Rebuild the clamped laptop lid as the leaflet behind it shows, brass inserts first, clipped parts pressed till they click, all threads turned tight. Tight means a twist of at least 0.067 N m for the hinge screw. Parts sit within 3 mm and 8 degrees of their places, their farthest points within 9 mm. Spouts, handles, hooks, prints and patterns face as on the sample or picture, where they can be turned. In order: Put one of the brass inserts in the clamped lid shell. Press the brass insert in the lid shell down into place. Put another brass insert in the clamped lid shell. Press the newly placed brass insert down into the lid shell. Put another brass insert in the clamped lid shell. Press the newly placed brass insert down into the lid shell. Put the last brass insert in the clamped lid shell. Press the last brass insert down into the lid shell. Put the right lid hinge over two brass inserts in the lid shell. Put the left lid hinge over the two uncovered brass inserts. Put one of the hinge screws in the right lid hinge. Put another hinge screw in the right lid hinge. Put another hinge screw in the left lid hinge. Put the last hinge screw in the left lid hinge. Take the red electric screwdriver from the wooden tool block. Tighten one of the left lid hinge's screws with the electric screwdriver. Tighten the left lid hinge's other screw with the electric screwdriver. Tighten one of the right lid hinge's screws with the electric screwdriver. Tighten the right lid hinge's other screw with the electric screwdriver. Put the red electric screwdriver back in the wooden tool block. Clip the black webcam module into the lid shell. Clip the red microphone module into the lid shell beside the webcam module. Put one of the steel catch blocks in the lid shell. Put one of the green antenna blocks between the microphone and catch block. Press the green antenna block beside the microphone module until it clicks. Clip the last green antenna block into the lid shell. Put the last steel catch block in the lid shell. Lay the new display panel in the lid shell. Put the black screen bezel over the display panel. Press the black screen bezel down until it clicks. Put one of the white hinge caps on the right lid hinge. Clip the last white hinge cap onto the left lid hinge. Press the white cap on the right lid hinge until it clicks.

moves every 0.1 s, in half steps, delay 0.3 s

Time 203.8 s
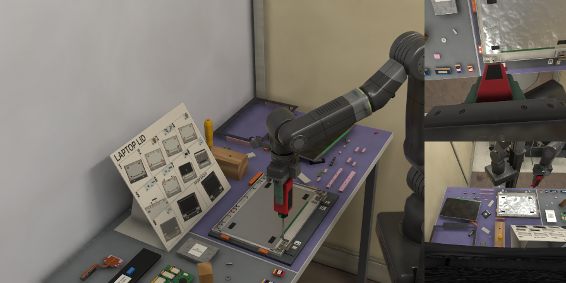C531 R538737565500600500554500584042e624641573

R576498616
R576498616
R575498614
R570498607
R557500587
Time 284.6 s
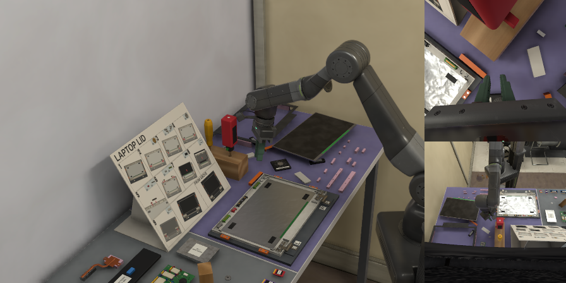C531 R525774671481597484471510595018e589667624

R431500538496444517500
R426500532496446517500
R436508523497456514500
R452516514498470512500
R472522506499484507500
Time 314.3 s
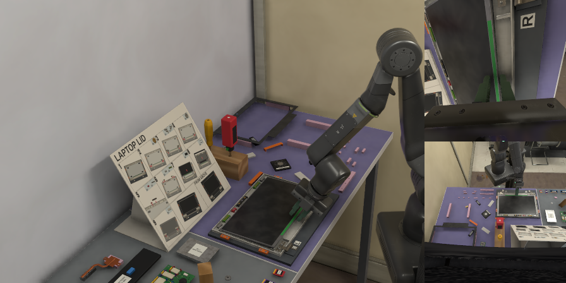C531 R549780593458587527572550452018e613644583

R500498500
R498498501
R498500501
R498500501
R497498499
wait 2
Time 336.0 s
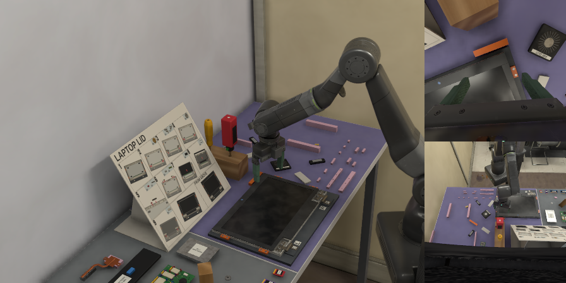C531 R533773646495600502569502572094e594656603

R489500576503440512492
R484498574505440511500
R478498570505442511492
R471498569505442511500
R465498570504442509492
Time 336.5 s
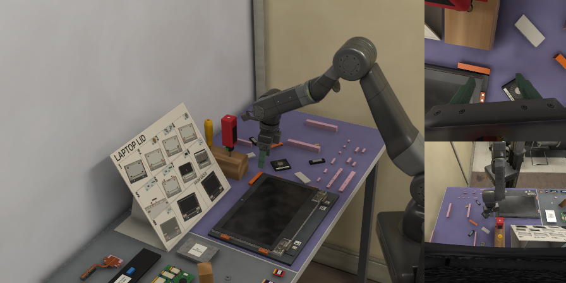C531 R530773667484599499520505598078e593660615

R455498563504446509500
R453502553502452510492
R460508539501464508500
R472518525502476506492
R485524511
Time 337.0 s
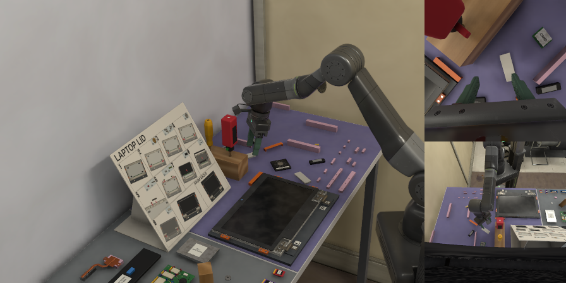C531 R519774685477597491470502595054e586672628

R496526502501496502492
R499516498
hold
R501498497
hold
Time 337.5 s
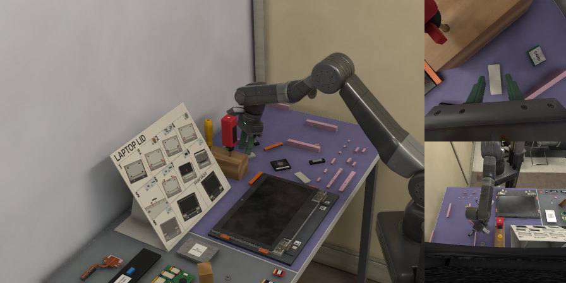C531 R515779689476596489459500591038e582679632

hold
hold
R503498497
R502496495
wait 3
R502510499
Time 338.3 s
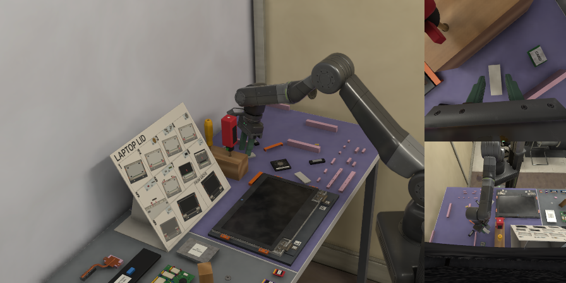C531 R515779688476596489459500591038e582678632

R502520499
R502522499
R501516497
R503508497
hold
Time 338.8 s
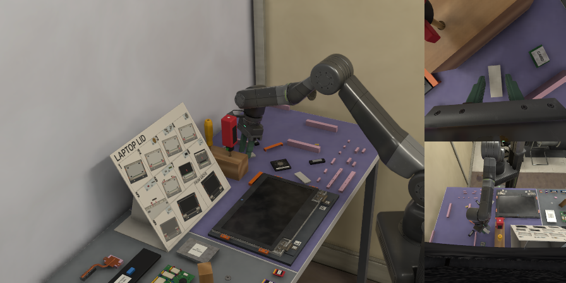C531 R515783688476596489459500591038e581680633

R502498499
R502498499500500500494
hold
hold
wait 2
R501498497502500499494
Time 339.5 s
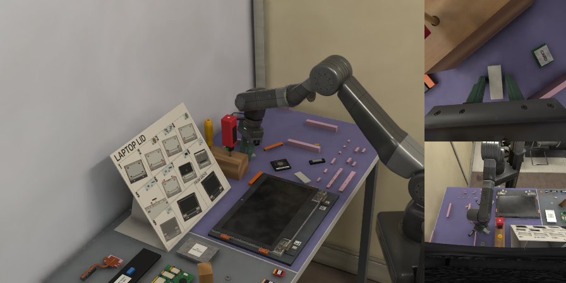C531 R515784688476596489459500591038e581680633

hold
R501498497500500500494
hold
R502498499
hold
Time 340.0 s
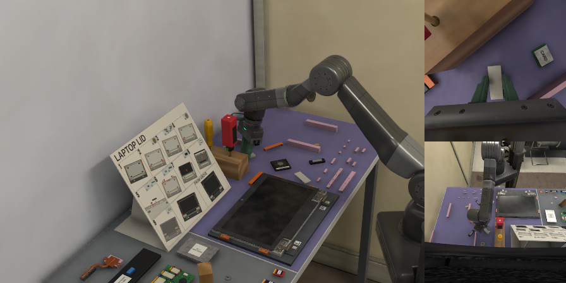C531 R515784688477597490459500591025e581680633

R502498499500500500494
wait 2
R501482497
R501464497
R506448493
R512446486500498500500
R525460467500492500500
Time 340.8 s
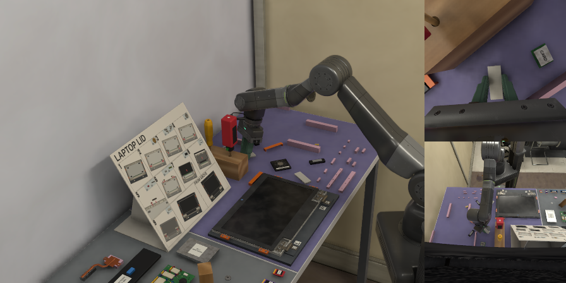C531 R515782688476597489459500591025e582679632

R544482444500486500500
R563492419500482500500
R579496401500478500500
R586498391500476500500
R587498389499474498500
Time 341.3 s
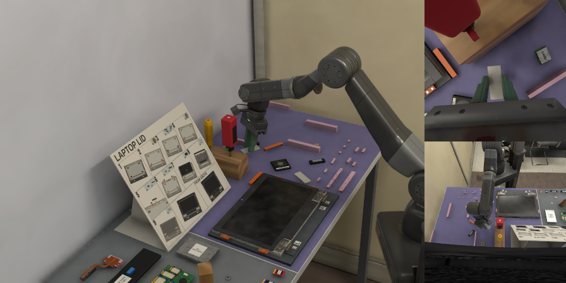C531 R521773680477597488453500588025e590667624

R589498388499474498500
R589498388499474498500
R589498388499474498500
R587498389497474499500
R587500393498476501500
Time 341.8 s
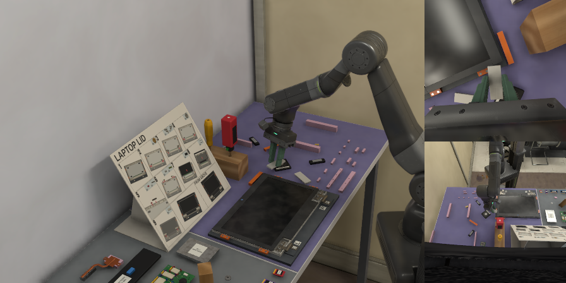C531 R544773650480597483434499575025e605651608

R581500400500478500500
R566502420499482498500
R545506444499486498500
R526516469
R512522486498496501500
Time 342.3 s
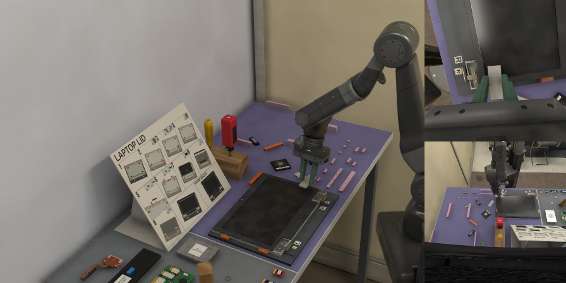C531 R568773620485597479418500558025e620643594

R503516497
R500506500500500500500
hold
hold
hold
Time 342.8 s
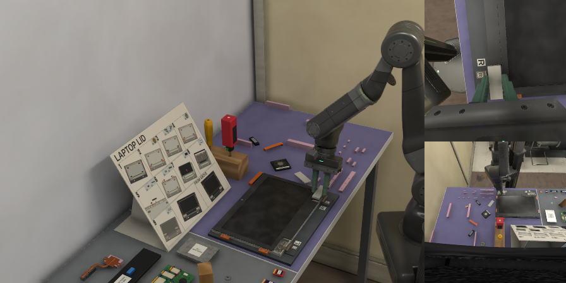C531 R571777616486597478416500554025e619643594

hold
hold
R501500502
hold
R503500501
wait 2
R502502499
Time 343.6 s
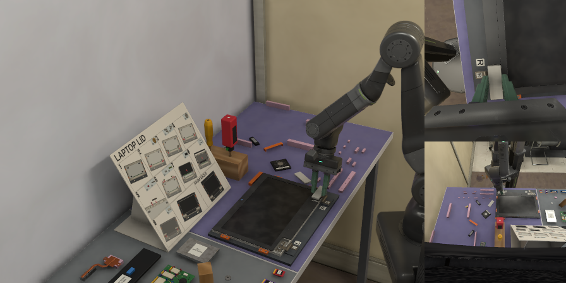C531 R571777616486597478416500554025e618643594

R502506499
R503512501
R503514501
R502514499
R504514500
R504520500
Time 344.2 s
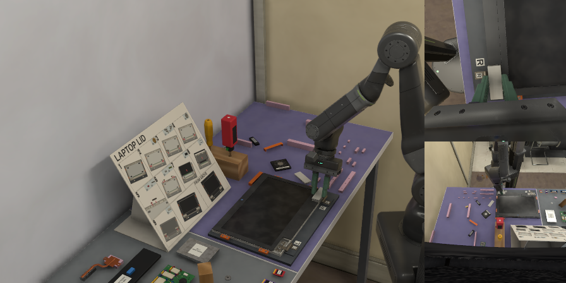C531 R571779616486597478416500555025e616644595

R504524500
R504526500
hold
hold
hold
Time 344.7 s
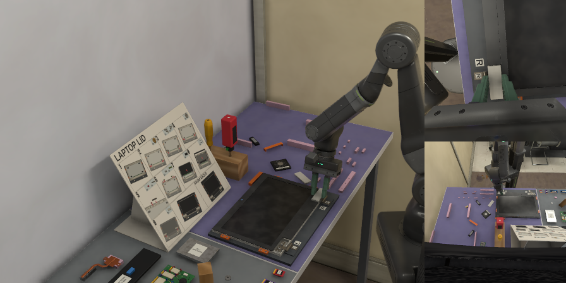C531 R571779616486597478416500554025e616644595

R504514500
R504504500500502500510
R504502500501502502508
R504500500
hold
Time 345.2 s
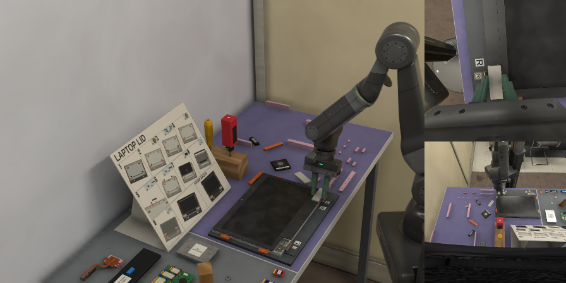C531 R571779616487597478416501554025e616644595

hold
hold
R501500502
R499488503502498499500
R499474507502494499500
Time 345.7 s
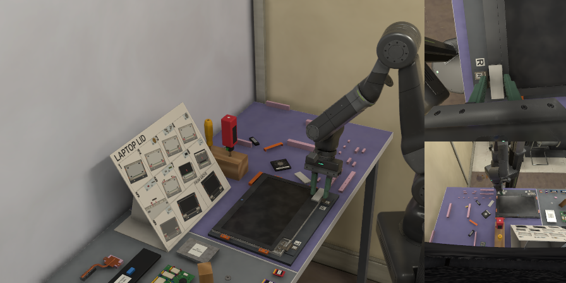C531 R572779616486597478416500555033e617644595

R497470523504480500500
R493476540509464501504
R489488555513450499500
R485496565517442499500
R483500572517440499500
